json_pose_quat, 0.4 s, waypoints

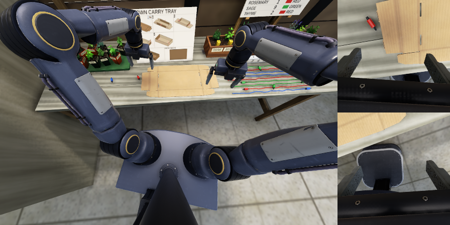R 411 -170 195, 0 0 -100, 0 -100 0, 110. L 490 253 156, 0 0 -100, 0 -100 0, 110. Base. Camera 28 11 642, 38 7 -92, 18 -98 0
{"right": {"position": [0.411, -0.170, 0.195], "rotation": [0.000, 1.000, 0.000, -0.001], "gripper": 0.110}, "left": {"position": [0.490, 0.253, 0.156], "rotation": [0.000, 1.000, 0.000, -0.001], "gripper": 0.110}, "base": [0.000, 0.000, 0.000]}

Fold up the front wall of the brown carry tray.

{"right": {"position": [0.412, -0.171, 0.194]}, "left": {"position": [0.491, 0.252, 0.156]}, "base": [0.096, -0.045, 0.154]}
